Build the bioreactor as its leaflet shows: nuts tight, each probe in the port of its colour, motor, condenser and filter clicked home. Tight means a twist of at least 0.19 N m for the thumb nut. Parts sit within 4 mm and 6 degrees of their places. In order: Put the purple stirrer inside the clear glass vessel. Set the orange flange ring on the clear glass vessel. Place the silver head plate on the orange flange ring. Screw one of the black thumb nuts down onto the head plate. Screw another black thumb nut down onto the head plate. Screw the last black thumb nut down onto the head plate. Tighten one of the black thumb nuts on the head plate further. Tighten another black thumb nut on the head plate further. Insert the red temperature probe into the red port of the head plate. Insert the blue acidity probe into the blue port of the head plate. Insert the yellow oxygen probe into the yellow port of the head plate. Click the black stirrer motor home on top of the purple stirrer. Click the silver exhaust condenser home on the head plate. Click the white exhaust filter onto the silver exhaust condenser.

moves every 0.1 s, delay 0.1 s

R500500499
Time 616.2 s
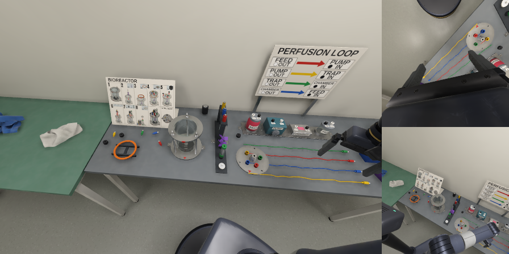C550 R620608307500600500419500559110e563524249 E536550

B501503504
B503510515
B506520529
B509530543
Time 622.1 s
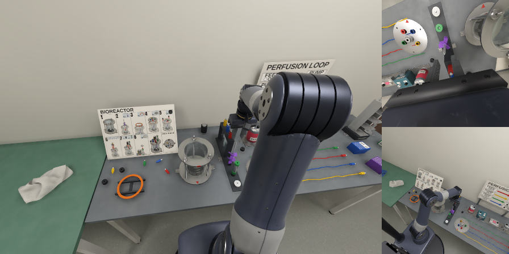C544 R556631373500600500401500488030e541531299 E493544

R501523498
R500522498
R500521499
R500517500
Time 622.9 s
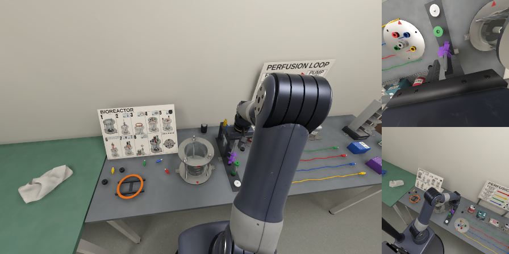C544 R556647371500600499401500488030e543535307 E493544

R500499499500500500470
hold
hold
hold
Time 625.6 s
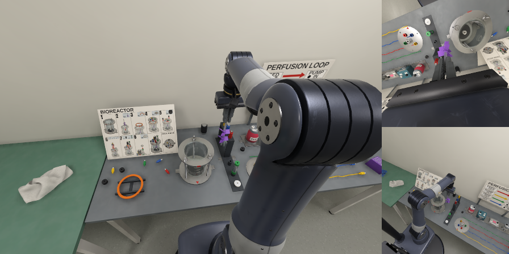C544 R535599368500600500401501489007e535526285 E493544

R450494492
R452504493
R457512493
R471520496
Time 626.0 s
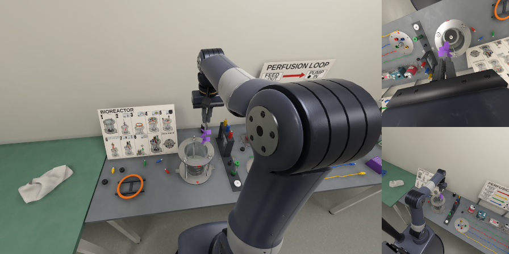C544 R513598365501600500401501488007e531526283 E493544

R485527497
R495536499
R499541500
R501543500
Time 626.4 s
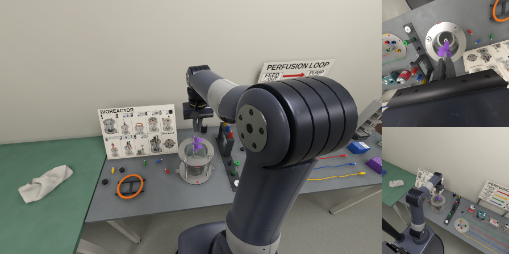C544 R507611364500600500401500489007e528527285 E493544

R502540499
R501530499
R501520500
R501512500
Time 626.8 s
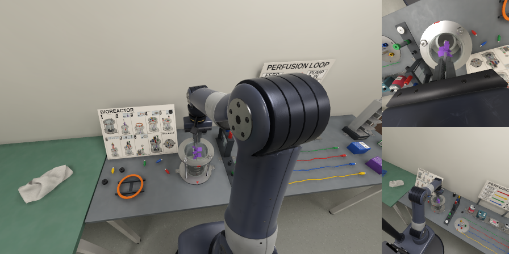C544 R507627364500600500401500489007e527528291 E493544

R501507500
hold
hold
R501499499
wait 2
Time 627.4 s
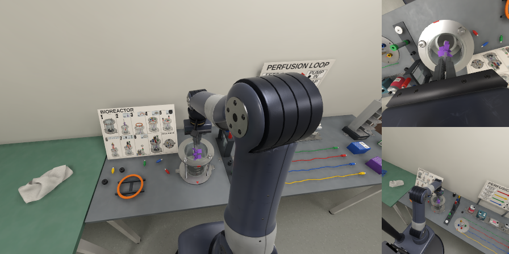C544 R507630364500600500401500488007e526529293 E493544

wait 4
R499505500
R499509500
R499510499
R500509499
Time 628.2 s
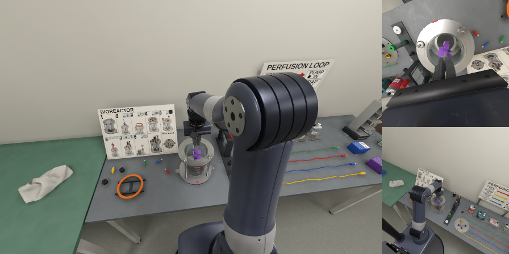C544 R506633364500600500401500488007e526529294 E493544

R501509499
R501510500
R501512500
R501512500
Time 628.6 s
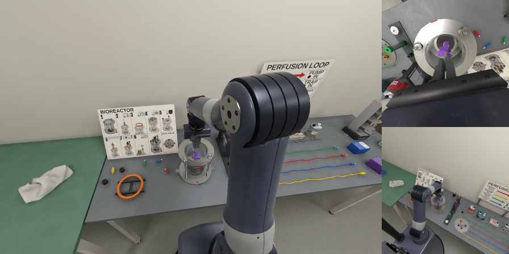C544 R506638364500600500401500488007e525531297 E493544

R501512499
R500511499
R500506499
hold
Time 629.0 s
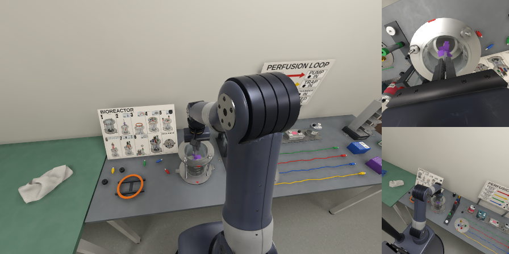C544 R506642364500600500401500489007e524532299 E493544

hold
R501501500500500500517
hold
hold
hold
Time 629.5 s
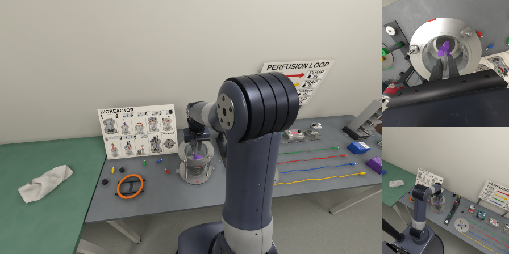C544 R506643364500600500401500488021e524532300 E493544

hold
hold
R501487499
R500475499500500500504
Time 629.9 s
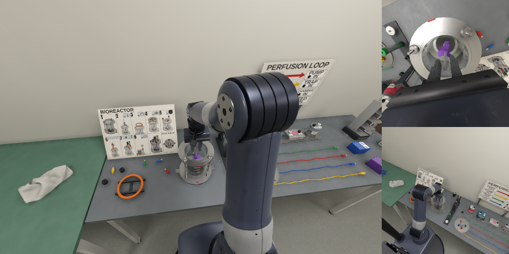C544 R506643364500600500401500489024e524532300 E493544

R499470499
R496472498
R486482495
R473495491
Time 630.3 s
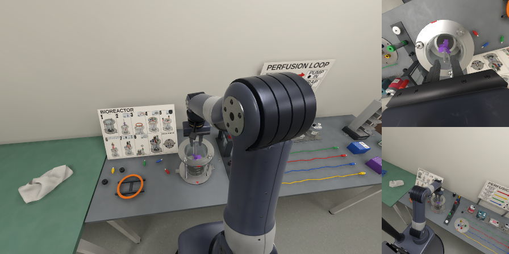C544 R505630364500600500401500489028e525529293 E493544

R461506488
R455514487
R454518486
R455520486
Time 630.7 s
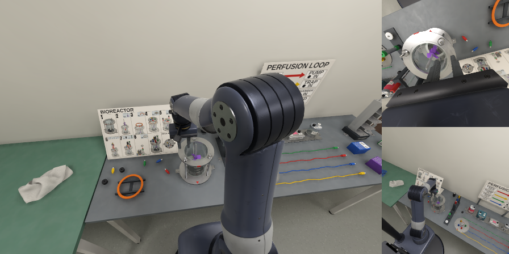C544 R487634359501600500401501489028e518531295 E493544

R455522486
R455523487
R455523487
R456523487
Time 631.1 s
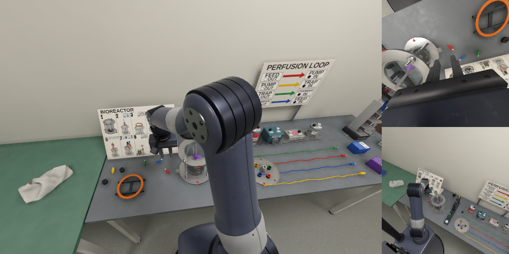C544 R469643354501600500401501489028e510534298 E493544

R456524486
R456525486
R457524487
R457525487
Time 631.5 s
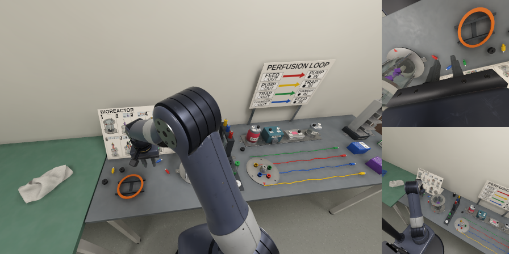C544 R450653348501600500401501489028e497541301 E493544

R456526487
R456526487
R457526487
R459526488
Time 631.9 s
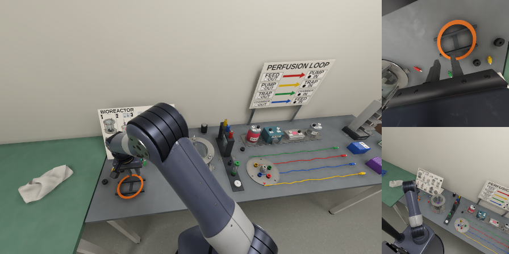C544 R430665342501600500401501489028e482551303 E493544

R462524489
R466522490
R476516492
R485511495500499501500
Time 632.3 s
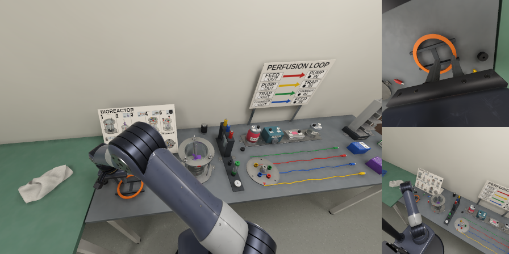C544 R413676338501600500401501489028e470564303 E493544

R492507497
R496504498
R499501499
R500500499
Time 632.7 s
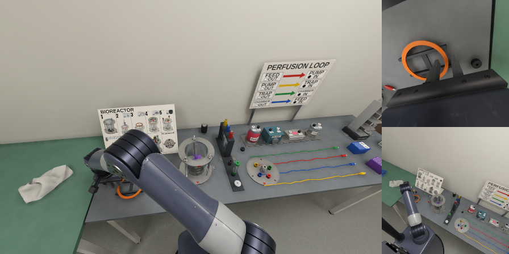C544 R408680336500600500401500488028e466568303 E493544

hold
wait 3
R502499500
hold
hold
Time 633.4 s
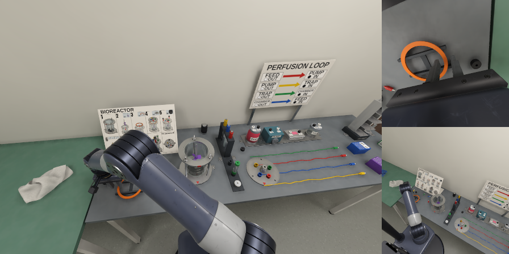C544 R408680336500600500401500488028e466569303 E493544

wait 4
R501504501
R502509502
R502510502
R501506501
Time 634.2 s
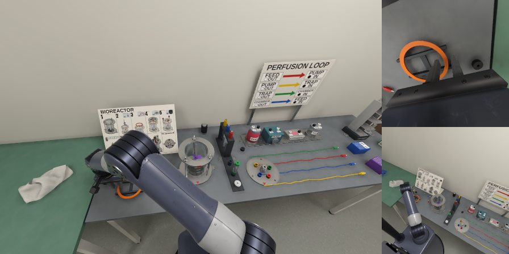C544 R409683337500600500401500488028e466570303 E493544

R500503500
hold
hold
R501499500501500500472
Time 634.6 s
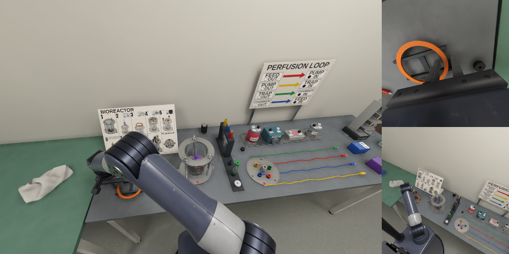C544 R409685337500600500401500488028e465571304 E493544

hold
hold
hold
hold
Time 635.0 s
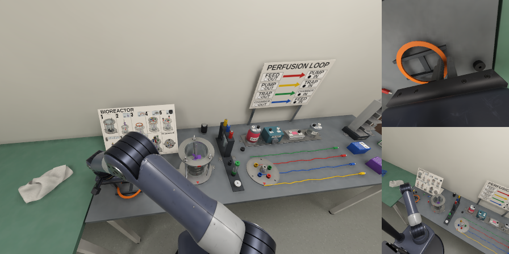C544 R409685337500600501401500488010e465571304 E493544

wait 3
R501489499
R501479499
R501477499
R501483499
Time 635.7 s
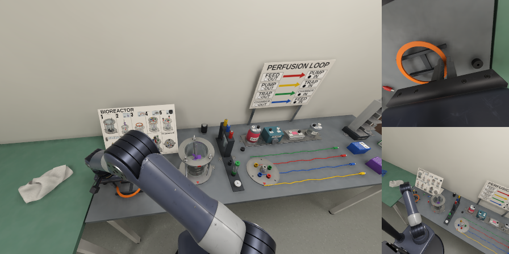C544 R409679337500600501401500488009e467567303 E493544

R501490500
hold
hold
hold
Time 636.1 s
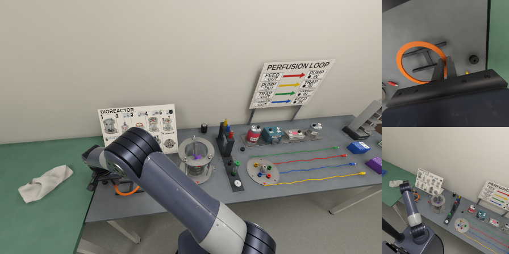C544 R409676337500600501401500488009e468566302 E493544

R504488500
R509476502
R519467505
R528464507
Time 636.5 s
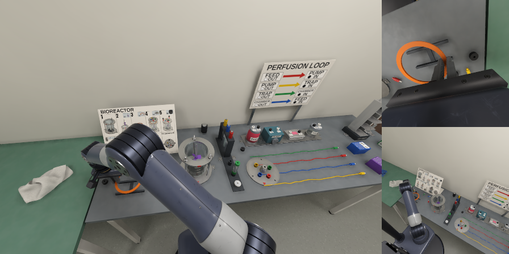C544 R411669338500600501401500488009e470563302 E493544

R534463510
R538465511
R541467512
R542470512
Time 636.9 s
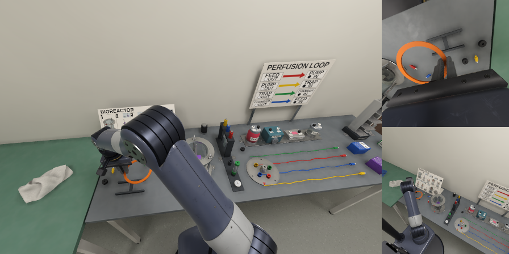C544 R426654342500600501401500488009e482550300 E493544

R543471512499500500500
R543473512
R545474513
R546475513
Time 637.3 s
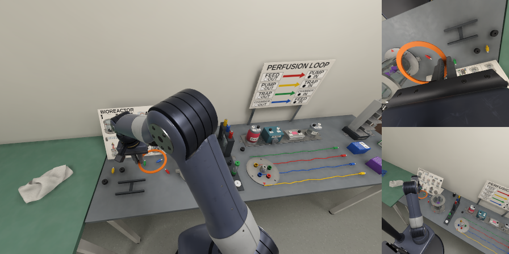C544 R447640349499600500401499488009e500538298 E493544

R546477513
R546479514
R547481514
R549483514
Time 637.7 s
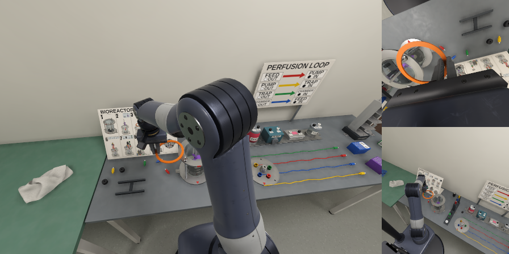C544 R464632354499600500401499488009e509533295 E493544

R550487514
R548491514
R542501512
R535510510
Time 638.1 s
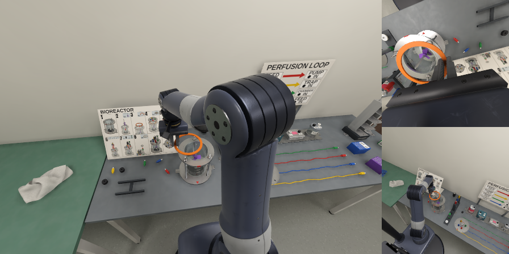C544 R485627360499600500401499488009e519530293 E493544

R520515506
R508515503
R502512500
R501508499
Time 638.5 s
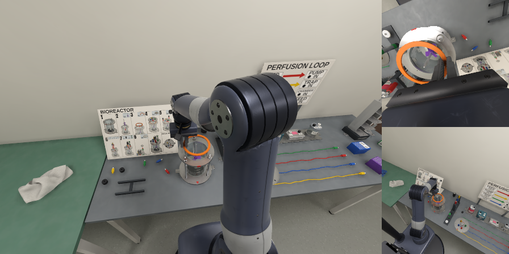C544 R492634363500600500401500488009e521531295 E493544

hold
hold
hold
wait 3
R500506500
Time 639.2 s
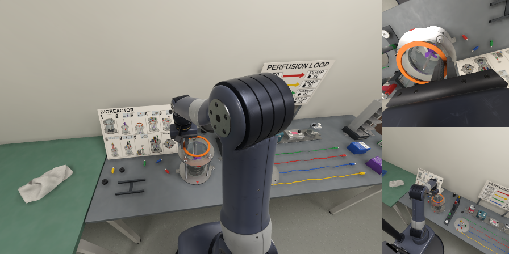C544 R492635362500600500401500488009e521531296 E493544

R500512501
R500513500
R500510500
R500508500
